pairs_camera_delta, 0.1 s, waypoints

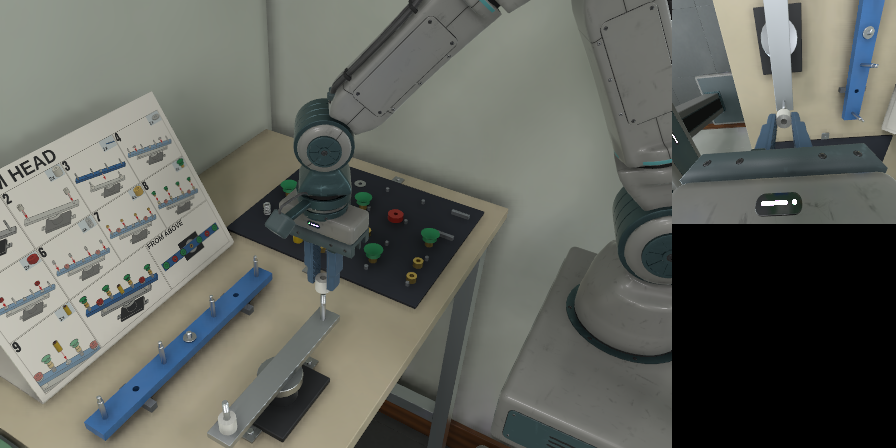R -17 73 894, -1 80 60, -86 -32 40, 20. Base. Camera 738, 2 -80 -60

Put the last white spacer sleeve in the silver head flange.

position x=+0 y=+1 z=+2 rotation rx=-0.2 ry=+0.0 rz=+0.3 grip=-20 | base forward=+0 left=+0 turn_left=+0.0
